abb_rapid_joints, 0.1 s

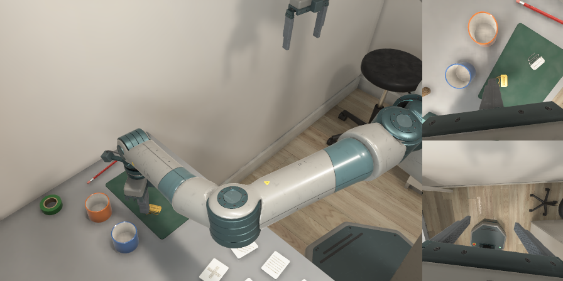R joints 105 12 -88 86 -75 96 -105, 602 17 1035, 0 0 -100, 0 -100 0, 128. L joints 102 91 -112 87 90 -80 44, 428 729 811, 0 0 -100, 74 -67 0, 0. Torso joints 623. Camera -267 983 1825, 58 -40 -71, -56 -83 2
T_ROB_R: MoveAbsJ [105.3,12.4,-88.1,86.1,-75.4,96.0,-105.2], vmax, fine, tool0;
T_ROB_R: g_MoveTo 128.0;
T_ROB_L: MoveAbsJ [102.1,90.8,-112.2,86.6,90.0,-79.7,44.0], vmax, fine, tool0;
T_ROB_L: g_MoveTo 0.0;
Set_torso [623.5];

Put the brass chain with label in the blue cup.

T_ROB_R: MoveAbsJ [105.3,12.4,-88.1,86.0,-75.4,96.0,-105.2], vmax, fine, tool0;
T_ROB_L: MoveAbsJ [102.4,90.8,-111.6,86.5,90.0,-80.7,43.9], vmax, fine, tool0;
T_ROB_L: g_MoveTo 0.2;
